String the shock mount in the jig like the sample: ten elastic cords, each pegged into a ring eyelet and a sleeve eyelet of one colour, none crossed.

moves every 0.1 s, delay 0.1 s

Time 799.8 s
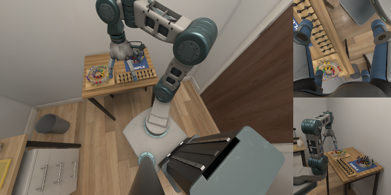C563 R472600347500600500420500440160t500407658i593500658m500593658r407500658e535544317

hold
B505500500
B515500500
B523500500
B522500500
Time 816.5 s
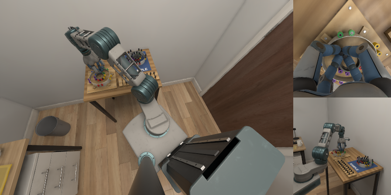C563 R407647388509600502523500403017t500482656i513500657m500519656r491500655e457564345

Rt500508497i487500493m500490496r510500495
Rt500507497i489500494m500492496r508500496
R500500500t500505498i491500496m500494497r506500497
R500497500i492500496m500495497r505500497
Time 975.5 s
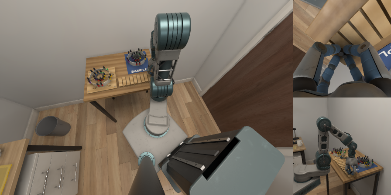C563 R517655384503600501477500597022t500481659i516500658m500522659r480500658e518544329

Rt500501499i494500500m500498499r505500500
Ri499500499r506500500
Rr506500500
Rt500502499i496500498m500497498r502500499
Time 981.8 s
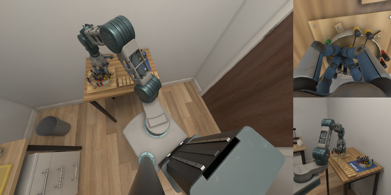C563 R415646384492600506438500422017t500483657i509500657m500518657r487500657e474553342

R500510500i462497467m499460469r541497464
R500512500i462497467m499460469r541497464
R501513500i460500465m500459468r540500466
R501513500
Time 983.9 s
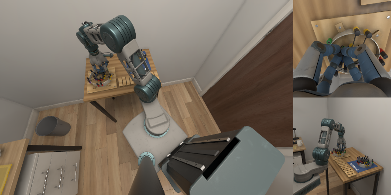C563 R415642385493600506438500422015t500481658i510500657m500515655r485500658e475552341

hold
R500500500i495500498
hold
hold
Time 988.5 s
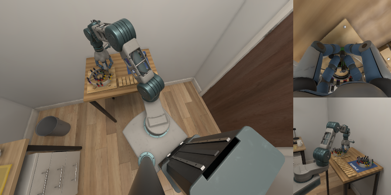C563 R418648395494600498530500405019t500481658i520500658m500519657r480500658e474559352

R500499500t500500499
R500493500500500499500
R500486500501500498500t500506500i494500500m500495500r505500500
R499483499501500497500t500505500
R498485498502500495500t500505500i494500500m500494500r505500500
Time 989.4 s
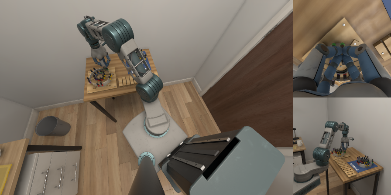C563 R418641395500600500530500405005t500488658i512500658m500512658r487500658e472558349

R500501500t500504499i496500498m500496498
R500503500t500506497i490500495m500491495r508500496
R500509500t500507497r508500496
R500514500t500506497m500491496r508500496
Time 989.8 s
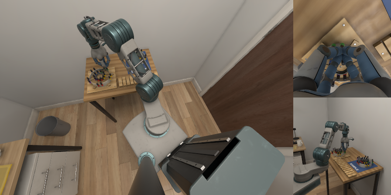C563 R418642395500600500530500405002t500490659i511500659m500511659r489500659e471559349

R500514500
R500510500t500508496i487500494m500488494r511500494
R500500500
R498490501
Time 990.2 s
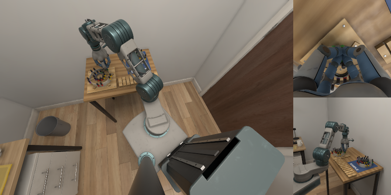C563 R418644395499600501530501405001t500491658i510500659m500510659r489500659e471559350

R488489505
R479495508t500508496i487500493m500488494r511500494
R483507507t500509495i486500492m500486493r512500493
R494514503t500510495i484500492m500485493r514500493
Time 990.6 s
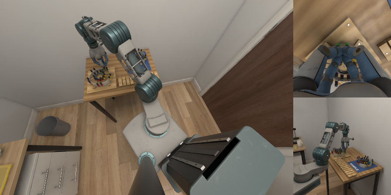C563 R413641397500600500530500405001t500490659i510500659m500510659r489500658e467562351

R501513500500500500500t500510494i483500491m500484491r515500492
R500510500t500509496i486500493m500487493r512500494
R500501500t500507496i488500494m500489494r510500495
R497491499
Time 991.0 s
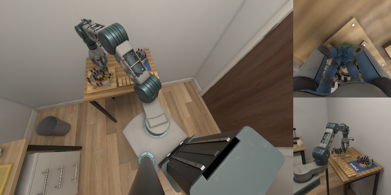C563 R411644398500600500530500405000t500491658i510500659m500510659r489500658e465563352

R482490496
R465493491t500508496i487500493m500488494r511500494
R456499489t500509496i486500493m500487493r512500494
R458502491t500510495i484500492m500485492r514500493
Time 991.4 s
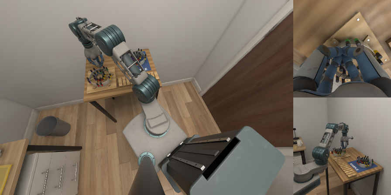C563 R402641395500600500530500405001t500490658i510500659m500510659r489500658e456568351

R475507494i483500491m500484491r515500492
R491513498t500511494i482500490m500483490r516500491
R500514501t500512494i481500489m500482490r517500491
R501511500t500509495i486500492m500487493r513500493
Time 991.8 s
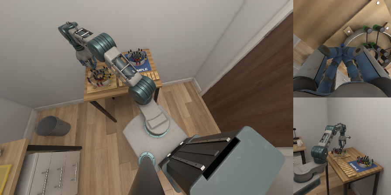C563 R393644393500600500530500405000t500491658i510500659m500510659r489500658e451572350

R500501500t500507496i488500494m500489494r510500495
R499491499
R492490491
R486495482t500508496i486500493m500487494r512500494
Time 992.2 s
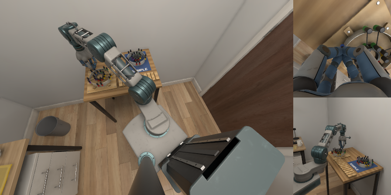C563 R393643392500600500530500405001t500490658i511500659m500510659r489500659e451572350

R488506486t500509496i485500492m500486493r513500493
R495513495t500510495i484500491m500485492r514500492
R501514501t500511494i483500490m500484490r515500491
R501510500t500510495i485500492m500486492r514500493
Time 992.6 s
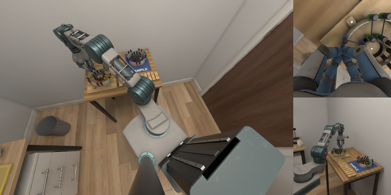C563 R388644388500600500530500405000t500491658i510500659m500510659r489500658e448572348

R500501500t500507496i488500494m500489494r510500495
R500491498
R499490482
R497493464t500508496i487500493m500488494r511500494
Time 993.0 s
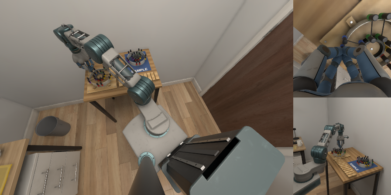C563 R388643387500600500530500405001t500490658i511500659m500510659r489500659e448572347

R496497455t500509496i485500493m500487493r513500494
R497501458t500510495i484500491m500485492r514500492
R499507474t500511495i483500491m500484492r515500492e504495491
R499513491t500511494i482500490m500483491r516500491
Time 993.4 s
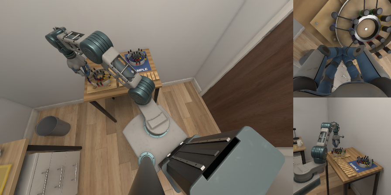C563 R387642369500600500530500405000t500491658i510500659m500510659r489500658e451564338

R500515500t500512493i481500489m500482489r517500490
R500510500t500507496i488500494m500489494r510500495
R500501500
R501491499
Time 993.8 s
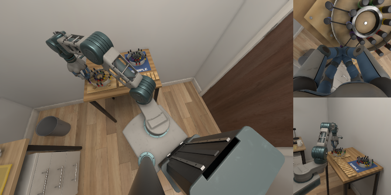C563 R386644368499600501530501405000t500491658i510500659m500510659r489500658e451565339

R506490490
R512494481t500508496i487500493m500488494r511500494
R510505485t500509496i485500492m500487493r512500493
R503513495t500510495i484500491m500485492r514500492
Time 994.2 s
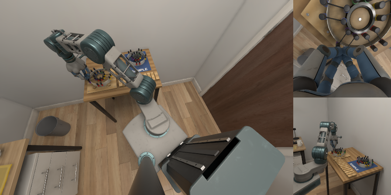C563 R389641364500600500530500405001t500490658i511500659m500510659r489500659e454561336

R500515500i483500491m500484491r515500492
R500510500t500509495i485500492m500486492r513500493
R500500500t500507497i488500494m500489495r510500495
R499490500
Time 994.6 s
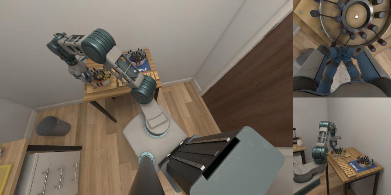C563 R390644363499600500530500405000t500491658i510500659m500510659r489500658e455561336

R499489500
Rt500508496i487500493m500488493r511500494
Rt500509495i485500492m500487492r513500493
Rt500510495i484500492m500485492r514500493
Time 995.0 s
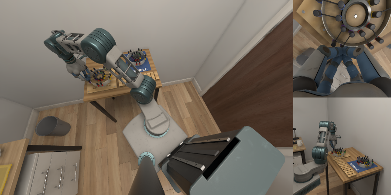C563 R390641362500600500530500405000t500490659i511500659m500510659r489500659e455560335

R503500499t500510495i483500491m500484492r515500492
R518500493t500511494i482500490m500483491r516500491
R534500486t500512493i480500489m500482489r517500490
R542499483t500506497i489500495m500490495r509500496
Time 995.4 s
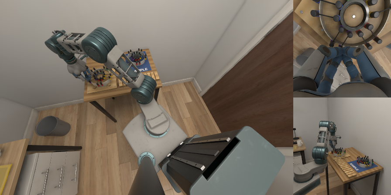C563 R394641361500600500530500405000t500491658i510500659m500509659r489500658e459558335

R539500484t500504498i491500496m500493496r507500497
R524507490i491500495
R508513496t500505497i491500495r507500496
R500515499t500505497
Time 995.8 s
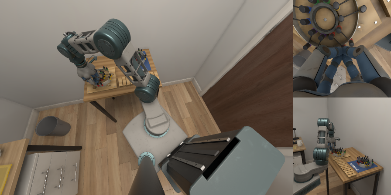C563 R408642355499600500530501405001t500490659i511500660m500510659r489500659e472551332

R500510500i492500495m500493496
R500500500t500507497i488500494m500489495r510500495
R502490501
R512489503m500489494
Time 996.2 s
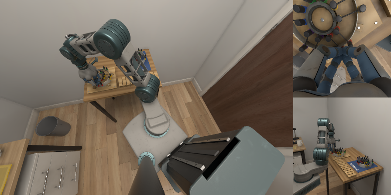C563 R408644355500600500530500405001t500490658i511500659m500510659r489500658e471552332

R522494505t500508496i487500493m500488493r511500494
R517505505t500509496i485500493m500487493r513500494
R506513502t500510495i484500492m500486492r514500493
R500515500i483500491m500484492r515500492
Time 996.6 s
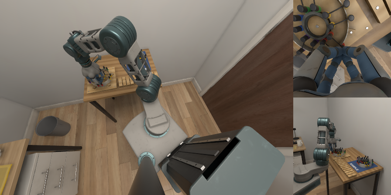C563 R415643356500600500530500405000t500491658i511500659m500510659r489500658e477550332

R500510500i484500491m500485492
R500500500t500507497i487500494m500489495r511500495
R501490502
R511489514t500507496
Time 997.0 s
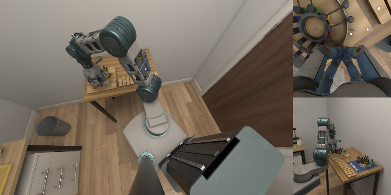C563 R415644356500600500530500405000t500491659i511500660m500510659r489500659e477550332

R524494527t500508496i486500493m500488494r512500494
R530499534t500509495i485500492m500486493r513500493
R528501532t500510495i484500491m500485492r514500492
R517507520t500511494i482500490m500484491r516500491
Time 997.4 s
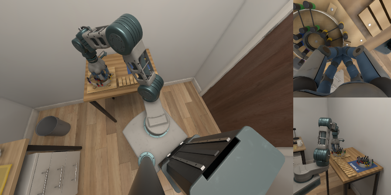C563 R423641366500600500530500405000t500491658i511500660m500510659r489500659e483549335

R506513507i481500489m500483490r517500491
R500514500t500512493i480500488m500482489r518500490
R500510499t500507496i487500493m500489494r511500494
R499500500
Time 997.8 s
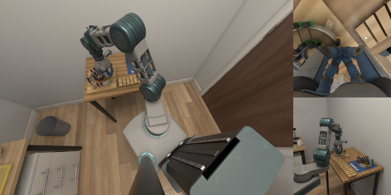C563 R428644372500600500530500405000t500491658i510500659m500509659r489500659e484550338

R499490502
R500490513
R502495522t500508496i486500493m500487494r512500494
R502506518t500509496i485500492m500486493r513500493
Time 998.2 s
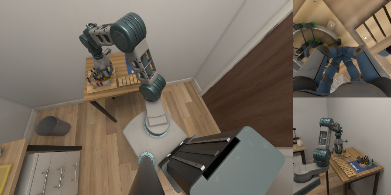C563 R428641374500600500530500405000t500491658i511500659m500510659r489500659e485550338

R500513507t500510495i483500491m500485492r515500492
R500514500t500511495i482500491m500484491r516500492
R500510499t500510495i484500491m500486492r514500492
R500500500t500507496i487500493m500489494r511500494
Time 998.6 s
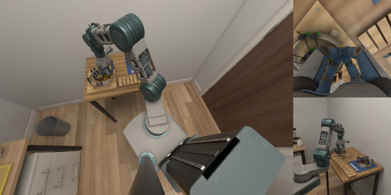C563 R428644378500600500530500405000t500491658i511500660m500509659r489500659e483551341

R498490500
R488490500
R478494500t500508496i486500493m500488494r512500494
R472499501t500509496i485500492m500486493r513500493
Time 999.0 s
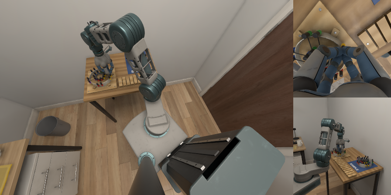C563 R425641378500600500530500405000t500491658i511500660m500510659r489500659e480552341

R474501501t500510495i483500491m500485492r514500492
R484506501t500511494i482500490m500484491r516500491
R495511501t500511494i481500489m500483490r517500491
R500512500t500512493i480500488m500482489r518500490
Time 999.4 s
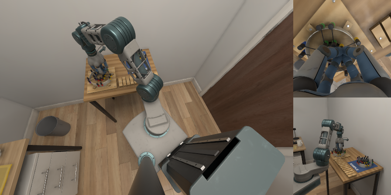C563 R416643379500600500530500405000t500491658i511500659m500509659r489500658e474554342

R500511499t500509495i484500491m500486492r514500492
R500502500t500507497i487500494m500489495r511500495
R500493502
R495493510
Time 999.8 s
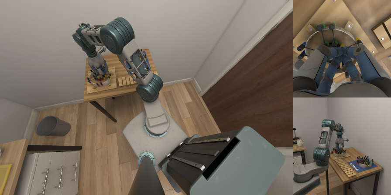C563 R416643379500600500530500405000t500491658i511500659m500509659r489500659e473555342

R490496517t500508496i486500493m500488494r512500494
R492505514t500509495i485500492m500487493r513500493
R497511505t500510495i484500491m500485492r514500492
R500511500t500510494i482500490m500484491r516500491
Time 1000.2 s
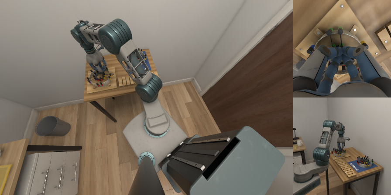C563 R414642383500600500530499405000t500491658i511500660m500510659r489500659e471557344

R500511499t500508496i487500493m500489494r511500494
R500502500
R500493500
R500493500
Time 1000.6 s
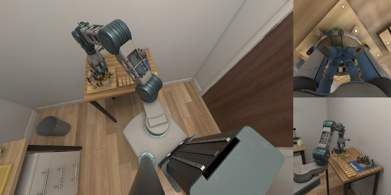C563 R413643384500600500530500405000t500491658i511500660m500510659r489500659e470557344

Ri486500493m500488494r512500494
R500499500t500509495i485500492m500487493r513500493
Rt500510495i483500491m500485492r514500492
R499499500i482500490m500484491r516500491
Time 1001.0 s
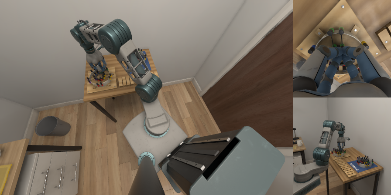C563 R413641384500600500530500405000t500491658i511500660m500509659r489500659e470557344

R490500504t500511494i481500490m500483490r517500491
R481501508t500512494i480500489m500482490r518500490
R484507506t500506497i488500494m500490495r509500495
R494511502t500505497i491500495m500493496r507500496
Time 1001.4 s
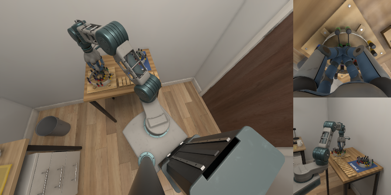C563 R408642386500600500530500405000t500491658i511500660m500509659r489500659e467559346

R500511501t500505497
R500511500t500507496i487500493m500489494r511500494
R500502500
R498494500m500488494r511500495
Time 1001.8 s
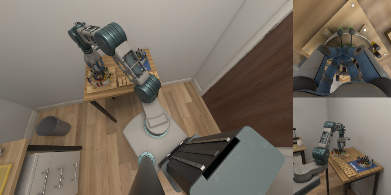C563 R407643386500600500530500405000t500491658i511500659m500510659r489500658e464561347

R489493497t500508497
R480496495i486500493r512500494
R484505496t500509496i485500492m500487493r513500493
R494511499t500510495i483500492m500486493r515500493
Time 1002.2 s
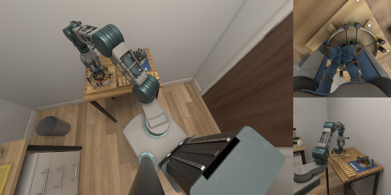C563 R402642385500600500530500405000t500491659i511500659m500510659r489500659e462562346

R501511500i483500491m500485492r515500492
R501511500t500507496i487500493m500489494r511500494
R500503500
R499494498
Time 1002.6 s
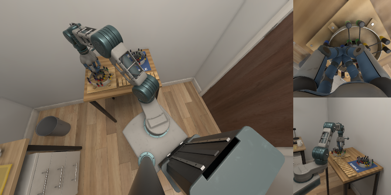C563 R401643385500600501530501405000t500491658i511500659m500509659r489500659e460563346

R493493491
R487496484i486500493m500488494r512500494
R490504488t500508496i485500493m500487494r513500494
R497511496t500509496i484500492m500486493r514500493
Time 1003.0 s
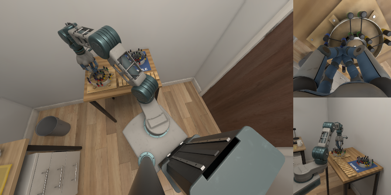C563 R398642380500600500530500405000t500491658i511500659m500509659r489500659e459562344

R501512500t500510495i482500491m500485492r515500492e501505504
R500511500t500507496i487500493m500489494r511500494
R500503500
R500494498t500507497
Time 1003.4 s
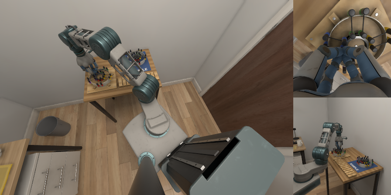C563 R397643380500600501530501405000t500491658i511500660m500509659r489500659e458564345

R499493489
R499495480i486500493m500488494r512500494
R499504483t500509495i485500492m500487493r513500493
R499511494i483500491m500486492r514500492
